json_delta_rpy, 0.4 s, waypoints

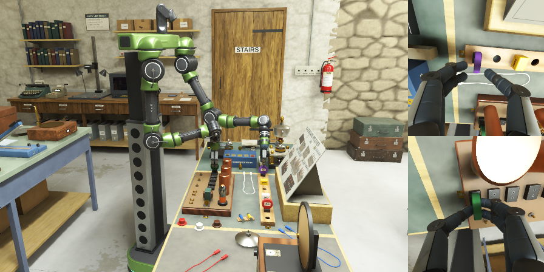R 348 -16 110, 2 -7 -100, 21 -97 8, 7, tips 0 -10 141, 12 14 145, -12 13 144. L 619 93 116, 0 0 -100, 20 -98 0, 30, tips 0 24 145, 12 -23 147, -12 -23 147. Base. Camera 879 -1680 801, -32 90 -29, 94 34 -1

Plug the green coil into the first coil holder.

{"right": {"position": {"x": 0.1, "y": -1.6, "z": 1.0}, "rotation": {"roll": -0.3, "pitch": 0.6, "yaw": 0.0}, "grip": 0.00, "thumb": {"thumb_x": 0.0, "thumb_y": 26.7, "thumb_z": -15.7}, "index": {"index_x": 0.0, "index_y": -25.0, "index_z": -11.6}, "middle": {"middle_x": 0.0, "middle_y": -25.1, "middle_z": -11.7}}, "left": {"position": {"x": 2.1, "y": 0.7, "z": -0.4}, "rotation": {"roll": 0.0, "pitch": 0.1, "yaw": 0.0}, "grip": 0.23, "thumb": {"thumb_x": 0.0, "thumb_y": -0.3, "thumb_z": 0.6}, "index": {"index_x": 0.0, "index_y": 0.1, "index_z": 0.1}, "middle": {"middle_x": 0.0, "middle_y": 0.1, "middle_z": 0.1}}, "base": {"forward": 0.0, "left": 0.5, "turn_left": 0.0}}
